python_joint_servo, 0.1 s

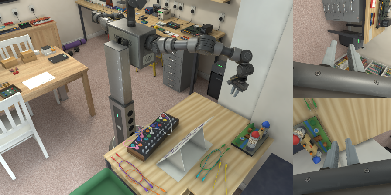R joints 9 112 -50 63 -63 47 71, 202 -808 1197, 8 15 -99, 18 97 16, 16. L joints 80 79 -89 110 -40 -25 0, 573 500 1159, 71 0 -70, 66 -34 67, 25. Torso joints 927. Base. Camera -1047 -1239 2115, 56 56 -62, 70 -72 -2
right.servo_j([0.153, 1.947, -0.865, 1.093, -1.104, 0.813, 1.242])
right.gripper.move(0.016)
left.servo_j([1.401, 1.380, -1.555, 1.928, -0.703, -0.435, -0.006])
left.gripper.move(0.025)
torso.move(0.927)
base.move(0.000, 0.000, 0.000)

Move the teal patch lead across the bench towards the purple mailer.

right.servo_j([0.136, 1.908, -1.021, 0.997, -1.042, 0.824, 1.107])
left.servo_j([1.401, 1.380, -1.555, 1.930, -0.704, -0.437, -0.005])
